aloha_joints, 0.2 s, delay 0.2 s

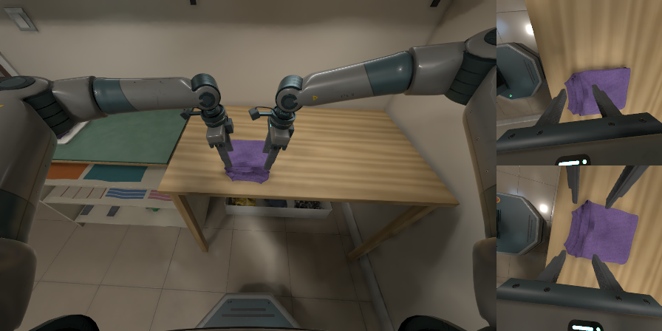R joints 105 27 -113 106 -84 61 -15, 599 -66 97, 9 16 -98, 100 0 9, 65. L joints 93 30 -96 104 88 -75 -16, 608 71 97, 9 -15 -98, 100 0 9, 65. Torso joints 653. Base. Head 0 48. Camera 135 0 576, 67 0 -75, 0 -100 0
[1.617, 0.521, -1.672, 1.817, 1.544, -1.311, -0.276, 0.51, 1.837, 0.469, -1.978, 1.846, -1.462, 1.063, -0.257, 0.51, 0.653, 0.000, 0.000, 0.000, 0.002, 0.837]

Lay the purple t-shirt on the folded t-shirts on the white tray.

[1.565, 0.524, -1.727, 1.842, 1.471, -1.247, -0.242, 0.54, 1.773, 0.461, -2.019, 1.858, -1.551, 1.008, -0.212, 0.56, 0.652, 0.000, 0.000, 0.000, 0.003, 0.837]
